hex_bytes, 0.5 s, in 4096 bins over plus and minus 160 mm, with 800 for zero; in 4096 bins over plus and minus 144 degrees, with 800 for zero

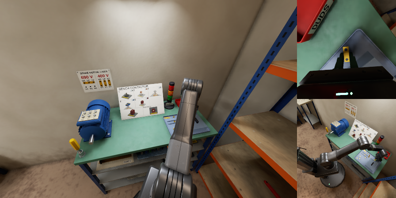R 391 723 735, 0 100 0, 86 0 -51, 17. Base. Camera 739, 0 59 81, 100 0 0

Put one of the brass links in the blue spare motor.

7BA7B85DA800800800EC3800800800
